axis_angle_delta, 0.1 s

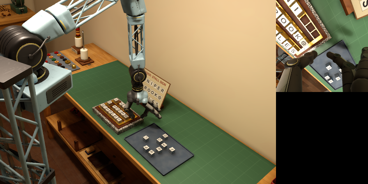R 567 -234 95, 3 -4 -100, 46 -88 5, 29, tips 0 -27 176, 30 123 159, 0 25 178, -30 122 159. Camera -579 -743 1094, 76 34 -56, 44 -90 5

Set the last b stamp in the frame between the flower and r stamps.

position: -3.6 -5.5 -0.2; rotation: 0.02 0.02 -1.00 16.6; gripper: 2.8; thumb: 0.0 0.0 -0.1; index: 0.0 0.1 -0.1; middle: 0.0 0.0 0.0; ring: 0.0 0.2 -0.1
